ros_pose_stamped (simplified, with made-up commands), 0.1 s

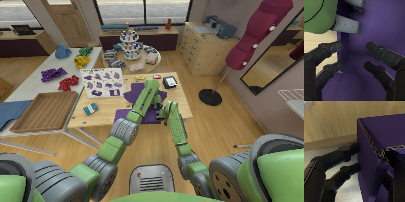R 512 -115 24, 29 14 -95, 6 98 17, 6, tips 19 2 143, 18 23 145, -18 25 145, -18 4 143. L 563 -71 100, 3 -14 -99, 0 99 -14, 34, tips 18 25 147, 18 -25 147, -18 -24 147, -18 25 147. Base. Camera 108 -6 779, 61 -4 -79, -7 -100 0
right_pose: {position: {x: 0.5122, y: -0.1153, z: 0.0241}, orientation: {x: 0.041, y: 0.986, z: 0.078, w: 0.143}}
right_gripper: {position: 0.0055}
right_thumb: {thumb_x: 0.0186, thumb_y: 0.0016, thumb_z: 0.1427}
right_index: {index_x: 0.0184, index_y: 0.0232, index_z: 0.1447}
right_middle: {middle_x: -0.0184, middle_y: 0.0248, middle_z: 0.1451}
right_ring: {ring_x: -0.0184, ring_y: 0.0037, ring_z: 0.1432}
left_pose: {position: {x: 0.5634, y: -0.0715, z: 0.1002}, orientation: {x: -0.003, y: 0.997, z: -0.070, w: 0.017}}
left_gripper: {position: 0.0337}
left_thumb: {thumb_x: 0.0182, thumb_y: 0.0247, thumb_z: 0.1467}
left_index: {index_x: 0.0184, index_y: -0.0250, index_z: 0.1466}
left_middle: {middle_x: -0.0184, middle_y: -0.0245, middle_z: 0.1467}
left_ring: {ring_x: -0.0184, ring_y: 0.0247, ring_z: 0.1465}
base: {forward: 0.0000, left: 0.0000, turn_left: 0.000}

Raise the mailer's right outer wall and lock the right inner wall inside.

right_pose: {position: {x: 0.5111, y: -0.1145, z: 0.0224}, orientation: {x: 0.042, y: 0.986, z: 0.077, w: 0.141}}
right_gripper: {position: 0.0000}
right_thumb: {thumb_x: 0.0185, thumb_y: 0.0053, thumb_z: 0.1401}
right_index: {index_x: 0.0184, index_y: 0.0185, index_z: 0.1435}
right_middle: {middle_x: -0.0184, middle_y: 0.0147, middle_z: 0.1429}
right_ring: {ring_x: -0.0184, ring_y: 0.0076, ring_z: 0.1413}
left_pose: {position: {x: 0.5641, y: -0.0752, z: 0.0915}, orientation: {x: 0.022, y: 0.997, z: -0.070, w: 0.015}}
left_gripper: {position: 0.0339}
left_thumb: {thumb_x: 0.0182, thumb_y: 0.0243, thumb_z: 0.1467}
left_index: {index_x: 0.0184, index_y: -0.0249, index_z: 0.1466}
left_middle: {middle_x: -0.0184, middle_y: -0.0247, middle_z: 0.1467}
left_ring: {ring_x: -0.0184, ring_y: 0.0243, ring_z: 0.1465}
base: {forward: 0.0000, left: 0.0001, turn_left: 0.000}
